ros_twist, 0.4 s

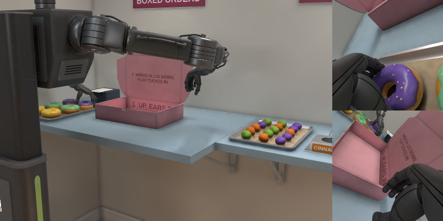R 566 -251 1004, 6 16 -98, 31 93 17, 34, tips 13 16 104, 18 63 106, 3 63 105, -11 63 102, -23 65 92. L 572 374 867, 0 0 -100, -64 77 0, 71, tips 13 4 104, 18 -81 105, 4 -79 105, -10 -79 102, -24 -79 90. Base. Camera -760 -1003 1262, 81 54 -22, 55 -83 0

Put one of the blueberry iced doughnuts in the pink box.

right_twist: {linear: {x: 0.000, y: 0.000, z: 0.000}, angular: {x: 0.00, y: 0.00, z: 0.00}}
right_gripper: {position: 0.034}
right_thumb: {thumb_x: 0.000, thumb_y: 0.000, thumb_z: 0.000}
right_index: {index_x: 0.000, index_y: 0.000, index_z: 0.000}
right_middle: {middle_x: 0.000, middle_y: 0.000, middle_z: 0.000}
right_ring: {ring_x: 0.000, ring_y: 0.000, ring_z: 0.000}
right_little: {little_x: 0.000, little_y: 0.000, little_z: 0.000}
left_twist: {linear: {x: -0.002, y: -0.001, z: 0.013}, angular: {x: 0.00, y: 0.00, z: 0.00}}
left_gripper: {position: 0.055}
left_thumb: {thumb_x: 0.000, thumb_y: -0.008, thumb_z: 0.001}
left_index: {index_x: 0.000, index_y: 0.000, index_z: 0.001}
left_middle: {middle_x: 0.000, middle_y: -0.006, middle_z: 0.000}
left_ring: {ring_x: 0.000, ring_y: 0.006, ring_z: 0.000}
left_little: {little_x: 0.001, little_y: 0.008, little_z: 0.003}
cmd_vel: {linear: {x: 0.000, y: 0.000}, angular: {z: 0.000}}
